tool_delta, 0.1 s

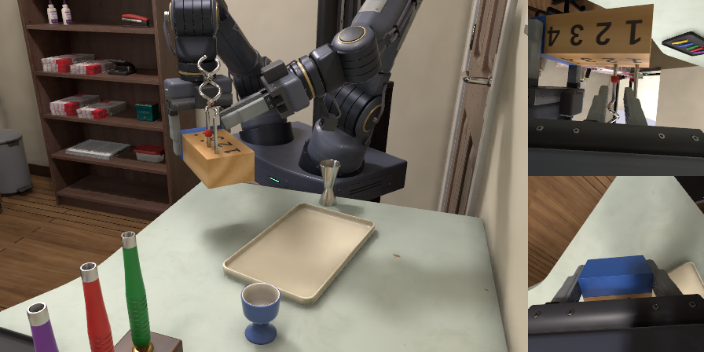R -114 269 793, 0 100 0, 90 0 44, 80. L -54 193 700, -90 42 -13, 14 1 -99, 22. Camera 1216, 0 39 92, 100 0 0

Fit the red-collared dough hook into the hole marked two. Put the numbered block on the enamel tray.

R489514504499499508490 L504519470500500500500
